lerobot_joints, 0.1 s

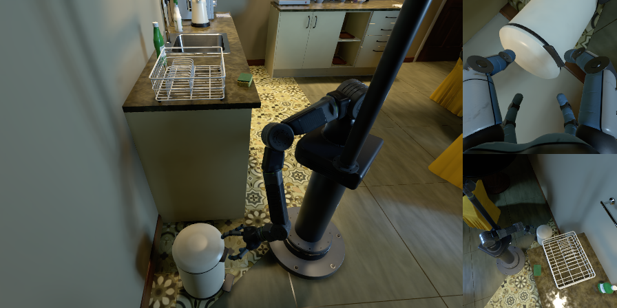R joints -57 102 31 83 34 -68 -119, 189 496 436, 63 42 -65, -56 83 0, 107, tips 0 -62 147, 61 0 147, 0 61 147, -61 0 147. Camera -151 903 1423, 50 -57 -65, -75 -66 0
{"j1.pos": -57.1, "j2.pos": 101.6, "j3.pos": 30.9, "j4.pos": 82.6, "j5.pos": 33.7, "j6.pos": -67.7, "j7.pos": -119.1, "grip.pos": 71, "thumb_x.pos": 0.0, "thumb_y.pos": -61.7, "thumb_z.pos": 147.0, "index_x.pos": 61.4, "index_y.pos": 0.0, "index_z.pos": 147.0, "middle_x.pos": 0.0, "middle_y.pos": 61.3, "middle_z.pos": 147.0, "ring_x.pos": -61.3, "ring_y.pos": 0.0, "ring_z.pos": 147.0}

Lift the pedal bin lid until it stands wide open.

{"j1.pos": -59.3, "j2.pos": 106.7, "j3.pos": 29.6, "j4.pos": 73.3, "j5.pos": 32.7, "j6.pos": -65.2, "j7.pos": -119.4, "grip.pos": 72, "thumb_x.pos": 0.0, "thumb_y.pos": -61.9, "thumb_z.pos": 147.3, "index_x.pos": 61.7, "index_y.pos": 0.0, "index_z.pos": 147.0, "middle_x.pos": 0.0, "middle_y.pos": 61.7, "middle_z.pos": 147.0, "ring_x.pos": -61.7, "ring_y.pos": 0.0, "ring_z.pos": 147.0}
